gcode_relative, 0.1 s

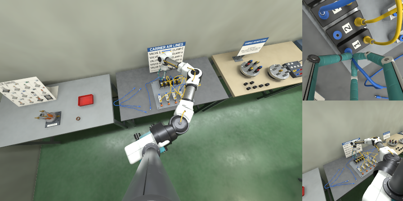R 564 -449 108, -16 21 -97, -24 94 24, 2, tips 0 -8 199, 5 4 199, -4 7 199. Base. Head -28 69. Camera 23 -35 1141, 32 -16 -93, -46 -89 0

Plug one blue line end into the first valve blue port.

G91 G1 X0.0 Y0.0 Z0.0 A0.0 B0.0 C0.0 S19.5
